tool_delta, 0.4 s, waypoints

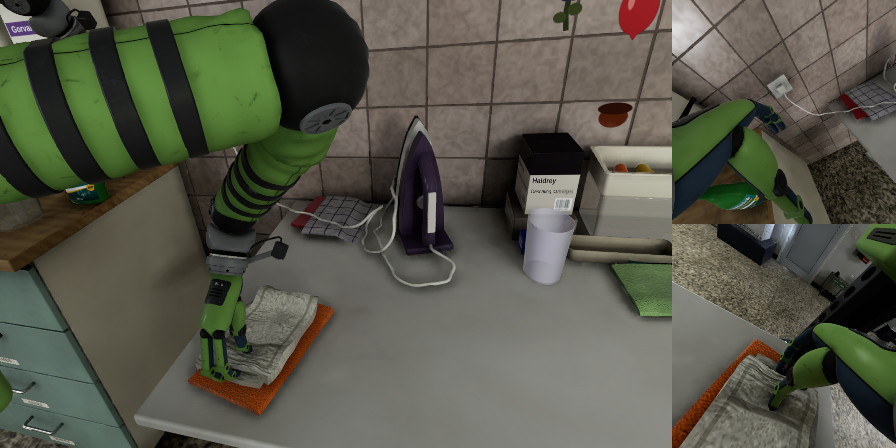R -215 519 483, 1 100 1, -34 1 -94, 36, tips 14 15 146, 23 66 144, 6 65 144. L -453 175 845, 0 100 0, -27 0 -96, 118, tips 15 27 141, 23 -110 144, 6 -110 144. Camera 1290, -5 49 87, 100 10 0

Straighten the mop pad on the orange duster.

R500500501499500500477t500506500i500493500m500492500 L500500500500500500500
